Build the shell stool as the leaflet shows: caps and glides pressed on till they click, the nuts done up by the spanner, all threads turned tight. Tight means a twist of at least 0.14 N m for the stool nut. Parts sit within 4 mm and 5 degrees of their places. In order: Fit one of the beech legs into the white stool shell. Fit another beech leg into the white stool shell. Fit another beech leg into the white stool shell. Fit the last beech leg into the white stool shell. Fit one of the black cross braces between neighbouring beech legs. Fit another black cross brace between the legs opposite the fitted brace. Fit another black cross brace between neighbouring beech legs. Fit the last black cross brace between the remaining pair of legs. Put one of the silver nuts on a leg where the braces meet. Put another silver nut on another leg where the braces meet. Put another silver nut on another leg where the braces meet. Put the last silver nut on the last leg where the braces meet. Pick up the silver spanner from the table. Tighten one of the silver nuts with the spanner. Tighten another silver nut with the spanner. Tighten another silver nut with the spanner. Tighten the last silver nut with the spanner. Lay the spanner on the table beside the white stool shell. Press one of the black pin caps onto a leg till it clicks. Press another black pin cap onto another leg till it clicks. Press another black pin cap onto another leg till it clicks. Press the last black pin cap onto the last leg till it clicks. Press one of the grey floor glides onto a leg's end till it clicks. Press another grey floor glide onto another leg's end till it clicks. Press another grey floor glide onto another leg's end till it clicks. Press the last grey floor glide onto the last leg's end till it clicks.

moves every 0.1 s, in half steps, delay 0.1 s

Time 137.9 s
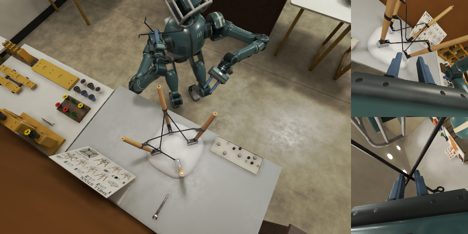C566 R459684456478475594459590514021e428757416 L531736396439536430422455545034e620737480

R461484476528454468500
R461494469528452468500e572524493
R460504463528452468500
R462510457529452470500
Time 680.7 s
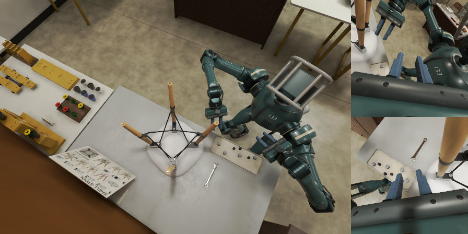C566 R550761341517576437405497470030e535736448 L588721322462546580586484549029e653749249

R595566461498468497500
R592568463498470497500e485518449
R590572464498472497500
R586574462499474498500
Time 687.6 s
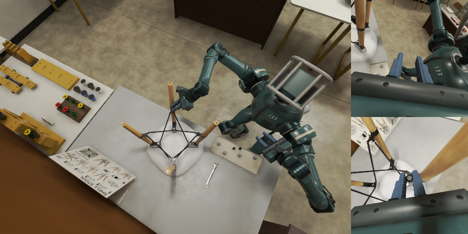C566 R480744371431571488482499598015e544718446 L588721322462546580586484549029e653749249

R493516500
R500510500
R500510500
R500510500
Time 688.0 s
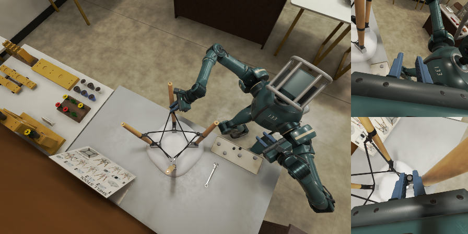C566 R478748370431571488482499598015e544718446 L588721322462546580586484549029e653749249

R500512500
R500514500
R500512500
R500516500
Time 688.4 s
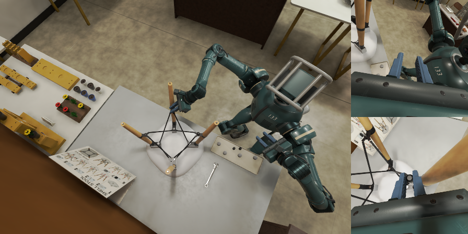C566 R478749370430571488482500598015e544719447 L588721322462546580586484549029e653749249

R500520500
hold
hold
R498522501
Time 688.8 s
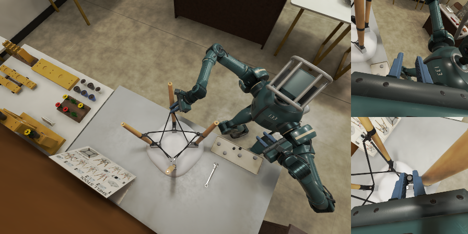C566 R478749370429570487482500598015e544719447 L589721322462546580586484549029e653749249

R498526501
R498528501
R498530501
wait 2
R498532501
R498536501
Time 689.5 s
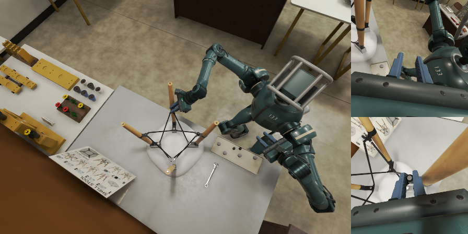C566 R478750370429569487482500598015e544719448 L589721322462546580586484549029e653749249

R499536498
R499538498
hold
R498538501504498491500
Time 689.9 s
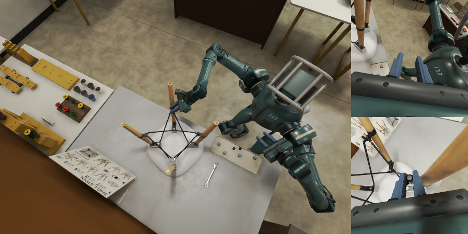C566 R478750370428569487483500598016e543719448 L589721322462546580586484549029e653749249

hold
hold
R500520500501500495500
R500506500502500499500
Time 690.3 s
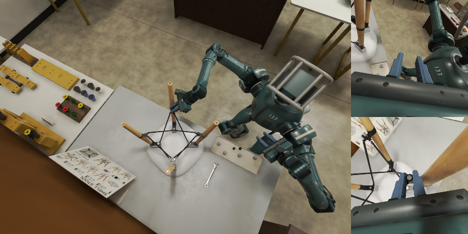C566 R478750370429569487482500598015e543719448 L589721322462546580586484549029e653749249

R502500499500500500500
R502494499
hold
hold
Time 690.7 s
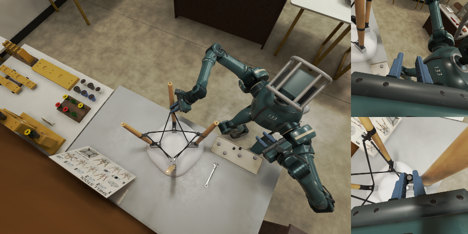C566 R478750370429569487482500598015e544719448 L588721322462546580586484549029e652749249

hold
R502496499500500500510
R500498500
R500504500
hold
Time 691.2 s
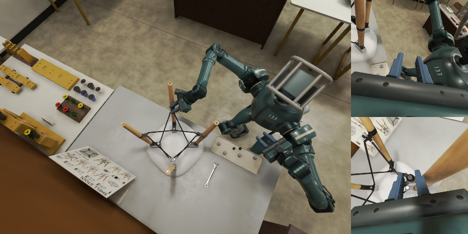C566 R479749370429569487482500598025e544719448 L588721322462546580586484549029e653749249

hold
hold
hold
hold
R505484501 L495528507495502503500
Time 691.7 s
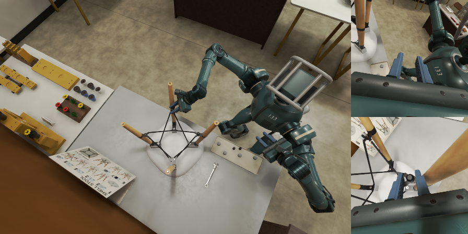C566 R478750370429569487482500598025e544719448 L588721322462546580586484549029e653749249

R511466503 L489558513491506508500
R513460502 L486582520487512510500
R511466503e513482502 L483600523485516511500
R508480502 L481612527484520512500
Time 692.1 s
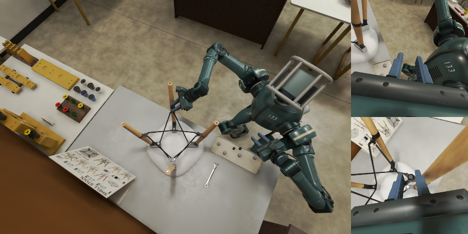C566 R481742371429569487482500598025e546716448 L585738326466551579590494543029e653754248

L483616526481524511500
L485616527480530509500e470522501
L487616526480534509500
L493618520479538507500
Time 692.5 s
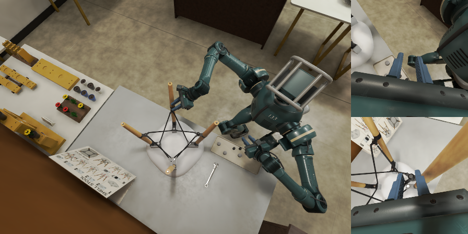C566 R481741371429569487482500598025e546716448 L581764332478560577597507522029e648760248

L499620514479544503500
L506618506479550500500
L515614498482554497500
L522600490486556492500e449532515
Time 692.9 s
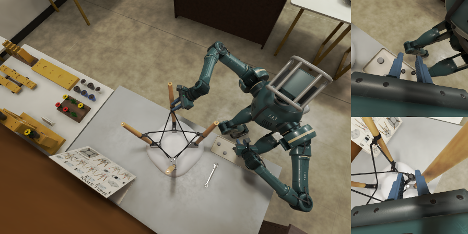C566 R481741371429569487482500598025e546716448 L582790334506571570598508484029e636769251

L524582486492552491500e456526516
L527564482498542492500e476526511
L528548481500532493500e491520505
L518526487
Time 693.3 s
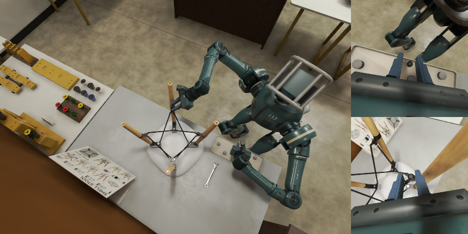C566 R481742371429569487482500598025e546716448 L588805330533572561588500452029e630775253

L505506497500504500500
hold
L500500500
L500502500
L498512501
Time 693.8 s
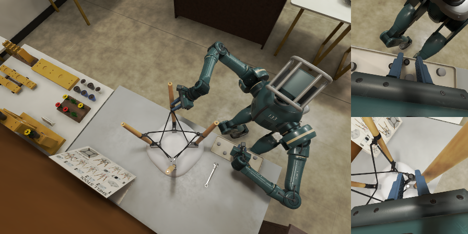C566 R481741371429569487482500598025e546716448 L589806330534572561587500451029e631775253

L499524503
L501536506
L502542508499500498500
L501536506
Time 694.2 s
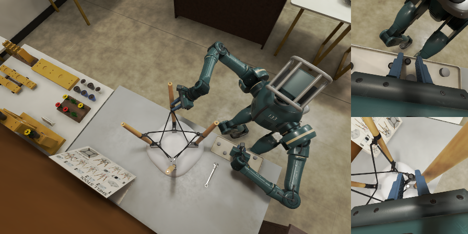C566 R481741371429569487482500598025e546716448 L589812330534572561587500451029e630778254

L502524503500500500500
hold
L501504502
hold
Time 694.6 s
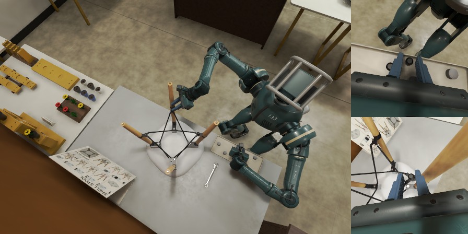C566 R481741371429569487482500598025e546716448 L589816331534572560587500451029e631780254

L500500500500500500472
hold
hold
hold
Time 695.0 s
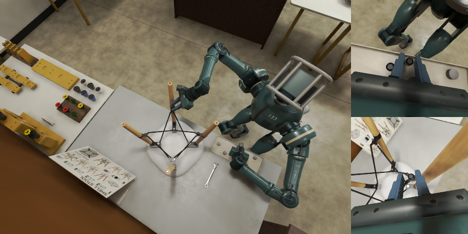C566 R481742371429569487482500598025e546716448 L589816331534572560587500451017e631780254

hold
hold
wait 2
R525516504490498490500 L500474500
R553536511480496477500 L496448498500498500500
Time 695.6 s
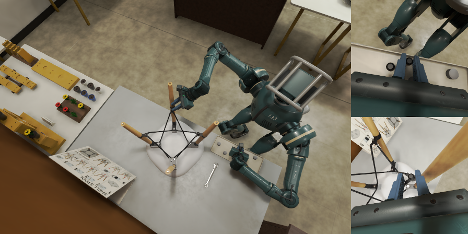C566 R483743371431571484481504598025e546717450 L589814331534572561587500451016e630779254

R569552527472496463500 L478442482497486499500
R569566539466498453500 L457448465493470500500
R546574552464500449500 L433450448491456501500
R520576562464500449500 L418452438491446501500e517464490
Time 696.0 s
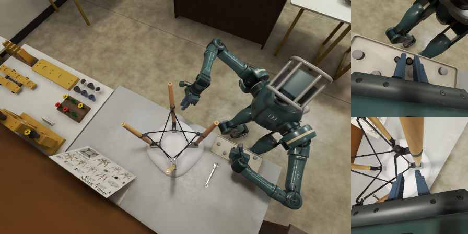C566 R497756379456583465486533593025e547728467 L580802324521575563595498470016e632773252

R508572569466502453500 L412452435492442502500e514464492
R508562569473504460500 L412450435490442503500
R507550561479502468500 L412448435490442503500
R505538548485502478500 L414448434493442504500
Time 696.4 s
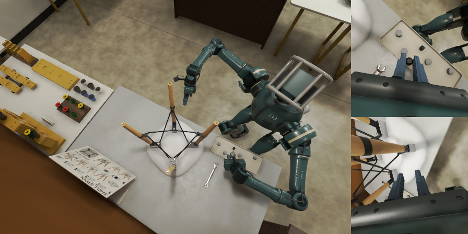C566 R499770394481582447501554584025e551743482 L561790310492578561599499514016e633766251

R503520529493502488500 L418450434495446503500
L427452438497452502500
L442462448497460502500
L458472459497470502500
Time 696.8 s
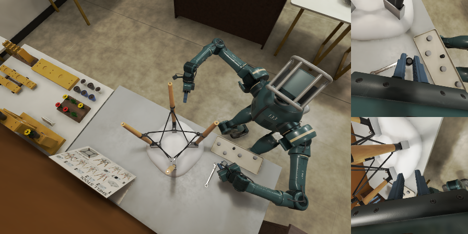C566 R499772397485581444505557582025e553746485 L545780296469580552587502549016e631761252

L478484478499484503500
hold
hold
hold
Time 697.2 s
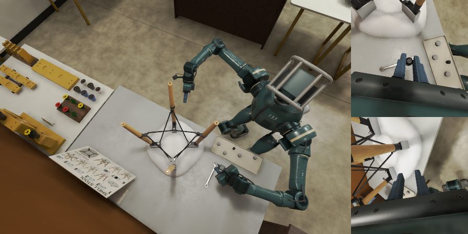C566 R499772397485582444505557582025e553746485 L542778294465579550583503555016e630760252

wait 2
B500499501
B502495502
B504490505
B507485508
L498500501 B509481511
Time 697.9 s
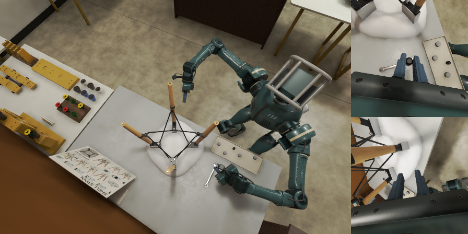C566 R497772398485582444504557582025e548746486 L541778295464579549583503556016e629760254

B510476513
B511472514
B513469516
B515467518
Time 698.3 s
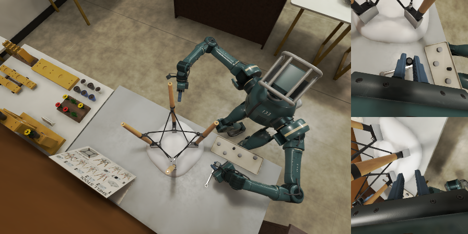C566 R487772400487582444501557582025e535746491 L536778299462579548581503559016e625760263

B515466519
B515465519
B516464519
B516465519
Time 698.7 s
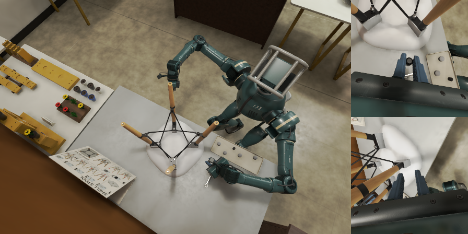C566 R474772402491582443496557582025e516746495 L528778304459579546577503564016e620760273

R500502500 B515466519
B514467518
B513470516
B511473514
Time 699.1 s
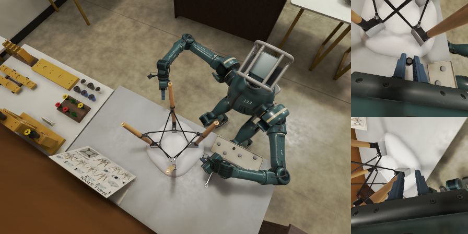C566 R461773403494582443491557582025e498746499 L521778308457579543573503568016e614760283

B510477512
B508481510
B506486508
B504490506
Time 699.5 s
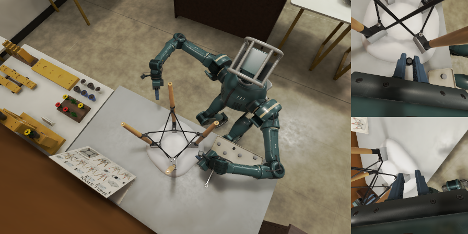C566 R452773404496582442488557581025e487746501 L516778311456579542571503570016e610760288

hold
hold
hold
hold
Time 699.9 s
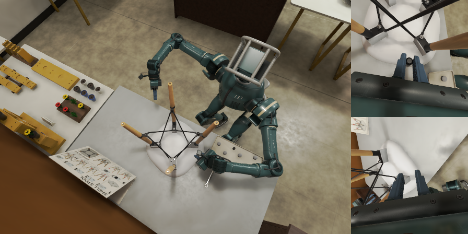C566 R451773404497582442488557581025e486746501 L515778312455579541570503571016e610760289

hold
L481480495501484502500
L460458486501468502500
L441438478502454503500
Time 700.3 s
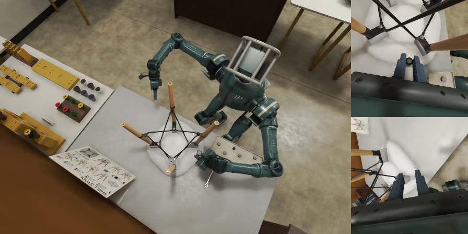C566 R451773404497582442488557581025e486746501 L512775311451579538564503577016e608758289

L429426474501442506500
L428418472502438508500
L430414471502436508500
L437420471504438507500
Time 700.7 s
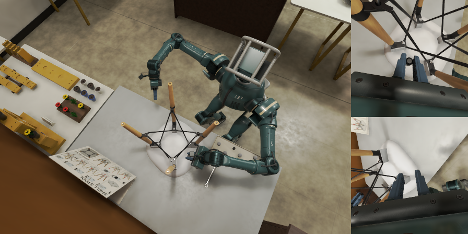C566 R451773404497582442488557581025e486746501 L497758305436575516527502596016e598748292

L446426474502442508500
L456444475502452508500
L462464478501464506500
L478484485499480503500
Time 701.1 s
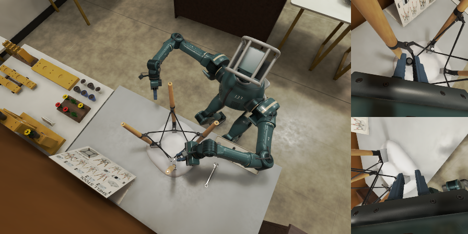C566 R451773404497582442488557581025e486746501 L486744300431572492487499599016e589739297

hold
hold
hold
hold
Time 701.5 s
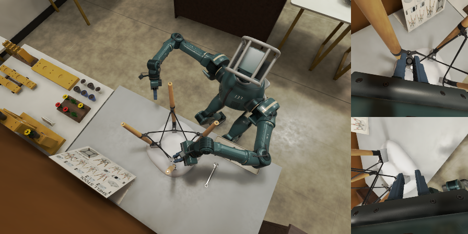C566 R451773404497582442488557581025e486746501 L484743298431571488482500598016e588738298

hold
L490498499
L477498497
L469500495501500497500
L468504493
